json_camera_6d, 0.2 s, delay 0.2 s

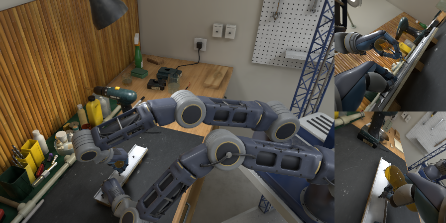R -180 203 945, -7 78 62, 76 -36 54, 0, tips 17 35 102, 17 47 105, 3 37 103, -9 38 101. L -201 270 914, -41 29 87, 45 89 -9, 0, tips 12 -41 102, 18 -44 106, 4 -43 106, -10 -38 102. Camera 787, -1 -81 -59
{"right": {"position": [-0.180, 0.203, 0.945], "rotation": [-0.648, -0.508, 0.567, 0.758, -0.362, 0.542], "gripper": 0.000, "thumb": [0.017, 0.035, 0.102], "index": [0.017, 0.047, 0.105], "middle": [0.003, 0.037, 0.103], "ring": [-0.009, 0.038, 0.101]}, "left": {"position": [-0.201, 0.270, 0.914], "rotation": [0.796, -0.353, 0.492, 0.448, 0.890, -0.086], "gripper": 0.000, "thumb": [0.012, -0.041, 0.102], "index": [0.018, -0.044, 0.106], "middle": [0.004, -0.043, 0.106], "ring": [-0.010, -0.038, 0.102]}}

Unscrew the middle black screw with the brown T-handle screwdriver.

{"right": {"position": [-0.180, 0.209, 0.949], "rotation": [-0.649, -0.508, 0.567, 0.758, -0.362, 0.543], "gripper": 0.000, "thumb": [0.016, 0.046, 0.097], "index": [0.016, 0.036, 0.101], "middle": [0.004, 0.036, 0.102], "ring": [-0.009, 0.038, 0.101]}, "left": {"position": [-0.200, 0.277, 0.919], "rotation": [0.795, -0.359, 0.488, 0.457, 0.885, -0.093], "gripper": 0.000, "thumb": [0.013, -0.041, 0.102], "index": [0.017, -0.036, 0.103], "middle": [0.004, -0.040, 0.104], "ring": [-0.011, -0.038, 0.102]}}
